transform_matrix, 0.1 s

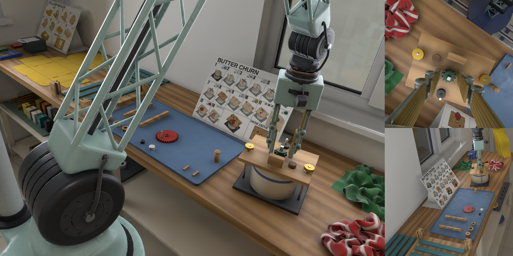R 659 -124 171, 0 0 -100, -41 91 0, 49. Base. Camera -148 -395 716, 67 53 -53, 65 -76 7
matrix: -0.913 -0.407 0.004 0.659 -0.407 0.913 0.000 -0.124 -0.003 -0.002 -1.000 0.171; gripper: 0.049
base: 0.000 0.000 0.000

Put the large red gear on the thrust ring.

matrix: -0.913 -0.407 0.004 0.659 -0.407 0.913 0.000 -0.124 -0.003 -0.002 -1.000 0.182
